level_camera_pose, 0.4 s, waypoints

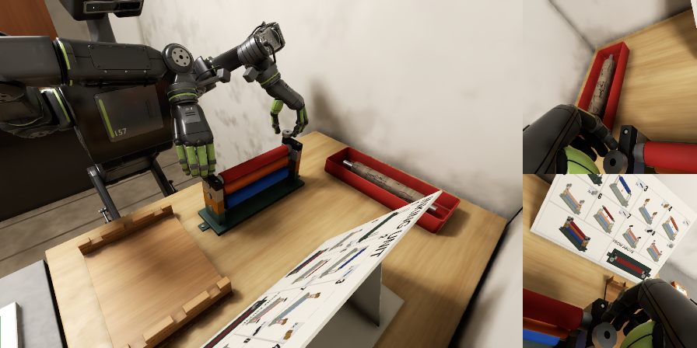R -121 336 480, 0 100 0, 43 0 -90, 33, tips 15 23 124, 21 71 125, 4 71 125, -13 71 121, -27 73 109. L 82 333 657, 0 100 0, -97 0 22, 33, tips 15 -23 125, 21 -71 126, 4 -71 125, -12 -71 122, -27 -74 110. Base. Camera 1321, 2 60 80, 100 -3 0
R470584370500600500543500410033t500500500i500500500m500500500r500500500l500500500 L520583414500600500403500522033t500500500i500500500m500500500r500500500l500500500 B500500500

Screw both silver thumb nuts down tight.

R469584370500600500597501476034m499500500 L521583413500600501422500438033t501501499i501500500
